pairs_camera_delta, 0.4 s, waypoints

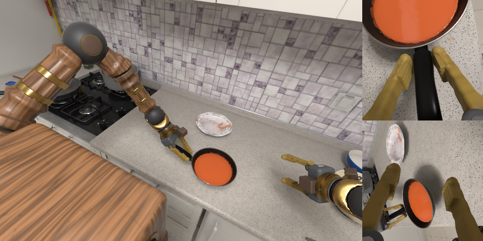R 339 155 521, -14 -4 99, 2 100 4, 60. L 22 138 674, 58 76 31, -36 58 -73, 26. Camera 624, 7 -76 -64

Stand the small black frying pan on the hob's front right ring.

R: position x=+0 y=+0 z=+0 rotation rx=-0.6 ry=-0.6 rz=-0.2 | L: position x=+1 y=-7 z=-6 rotation rx=-0.3 ry=+0.5 rz=-0.6 grip=-26
